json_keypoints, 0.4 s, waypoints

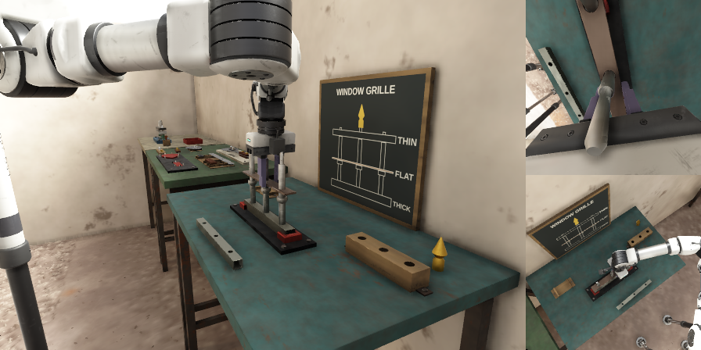R 675 70 127, 0 8 -100, 100 -2 0, 30. Base. Camera 340 -611 323, 41 88 -23, 90 -43 -2
{"arm": {"points": [674.8, 59.8, 246.7, 650.2, 69.9, 127.0, 699.9, 69.1, 127.1]}, "base": [0.0, 0.0, 0.000]}

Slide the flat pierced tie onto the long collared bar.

{"arm": {"points": [674.9, 59.5, 233.1, 664.6, 69.8, 113.5, 686.0, 69.4, 113.6]}, "base": [0.0, -0.1, 0.000]}
